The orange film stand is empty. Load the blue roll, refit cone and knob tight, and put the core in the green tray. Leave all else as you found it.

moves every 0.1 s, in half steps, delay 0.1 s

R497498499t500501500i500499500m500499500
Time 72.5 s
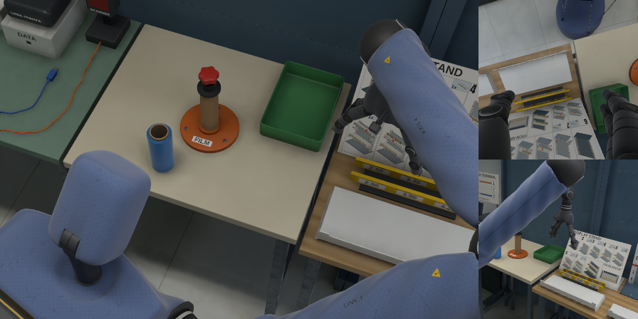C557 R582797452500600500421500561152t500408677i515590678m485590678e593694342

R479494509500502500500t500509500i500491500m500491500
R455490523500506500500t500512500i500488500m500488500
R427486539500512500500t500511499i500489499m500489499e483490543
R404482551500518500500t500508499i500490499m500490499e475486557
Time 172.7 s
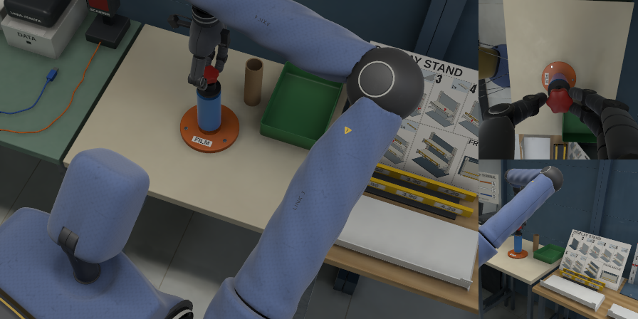C557 R492806504500600500536500593039t500468676i515529678m485530678e564711421

hold
Rt500496500
Ri500502500
R497498499502482499500
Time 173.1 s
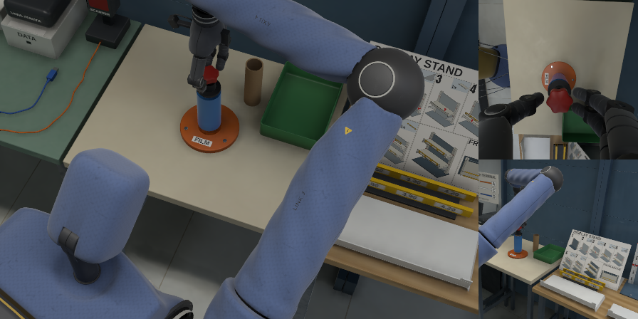C557 R492806504500600500536500593051t500462676i515536678m485537678e564711421

R497498499502444499500
R497498499499414498500e484478491
R496498501499404498500
R496498501500404500500e482476488
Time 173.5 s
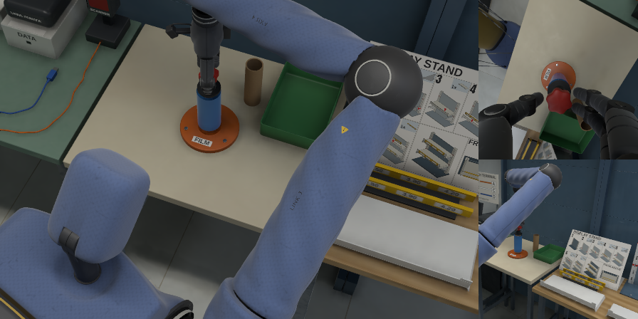C557 R492806504500600500489500599052t500462676i515536678m485537678e562709420

R498498501500404500500
R498498501500404500500
R497496499500402500500e481474486
R497498499500402500500
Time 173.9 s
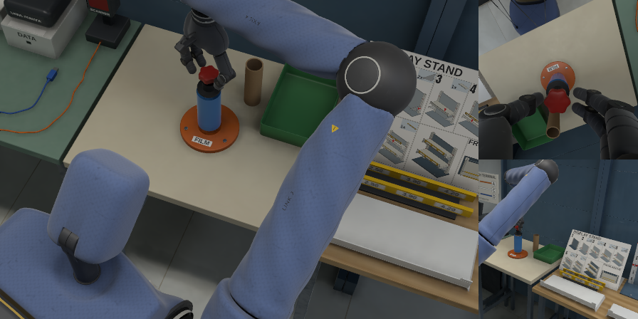C557 R492806504500600500425500566052t500462676i515536678m485537678e559703417

R496496501500404500500e478474486
R497500502500404500500
R498498501502404499500e477474484
R497498499500404500500
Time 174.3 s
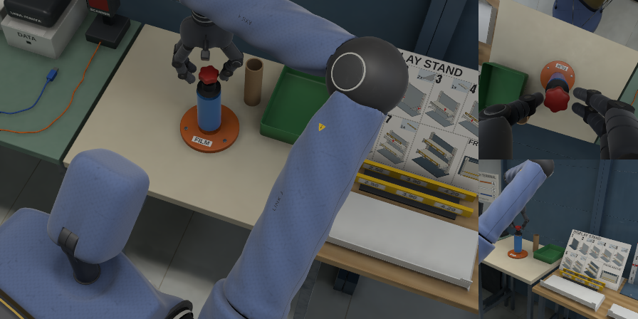C557 R492806505500600500400500497052t500462676i515536678m485537678e554697413

R497496499500400500500e473472484
R498498501500400500500
R499498498500400500500e471472481
R497498499500398500500
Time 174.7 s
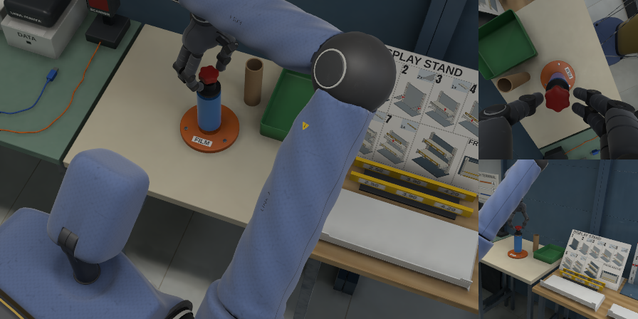C557 R492806505500600499430500429052t500462676i515536678m485537678e547690409

R496496498500400500500
R497498499501400502500e468474480
R500498500503398501500
R499498498502398499500
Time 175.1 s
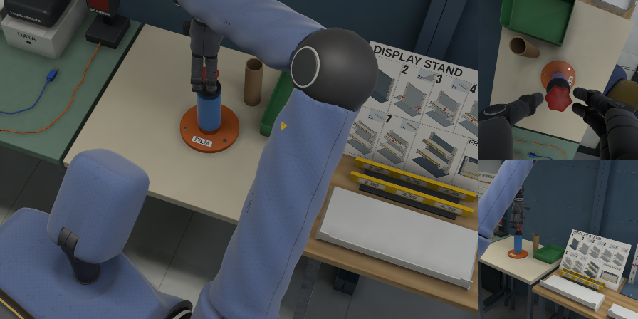C557 R492806505500600500500500400052t500462676i515536678m485537678e539684405

R497498499500400500500
R496498501500398500500e458478487
R498498501500396500500
R497496499500394500500
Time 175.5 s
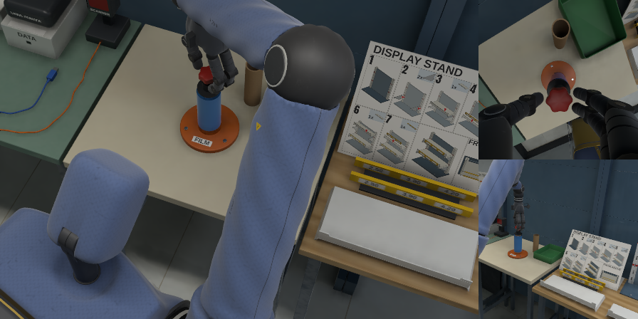C557 R492806504501600500571499430052t500462676i515536678m485537678e530678401

R497498499500394500500e452482486
R498498501501396502500
R497498499500396500500
R499498498500396500500e447486492
